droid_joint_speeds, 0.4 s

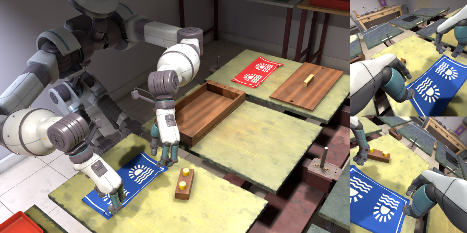R joints 116 66 -61 79 77 -83 11, 811 -569 61, -21 0 -98, 98 0 -21, 34, tips 22 31 153, 29 85 155, 5 85 155. L joints 130 -2 -83 67 78 -67 57, 818 -346 64, -24 -24 -94, -93 34 15, 34, tips 21 -31 153, 30 -85 155, 6 -85 154. Torso joints 269. Base. Camera 1456 -949 863, -54 60 -59, 77 63 -7

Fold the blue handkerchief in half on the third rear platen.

[0.01, 0.21, 0.10, 0.32, 0.06, -0.06, 0.11, 0.72, 0.000, 0.000, 0.000, 0.000, 0.000, 0.000, 0.000, 0.000, 0.000, 0.19, 0.05, -0.05, 0.29, -0.02, -0.16, 0.13, 0.71, 0.000, 0.000, 0.000, 0.000, 0.000, 0.000, 0.000, 0.000, 0.000, 0.002, 0.000, 0.000, 0.000]
